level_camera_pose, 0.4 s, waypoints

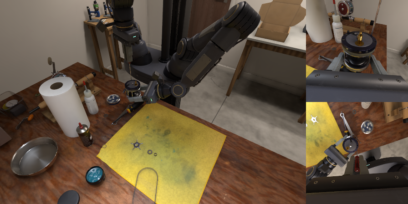R -103 350 634, 0 100 0, -64 0 77, 11. L -89 523 606, -91 34 25, 27 1 96, 69. Base. Camera 594, 0 69 73, 100 0 0
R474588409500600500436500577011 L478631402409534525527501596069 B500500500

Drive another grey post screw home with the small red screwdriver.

R474588410500600500528500596000 L478630402409534525527500596059
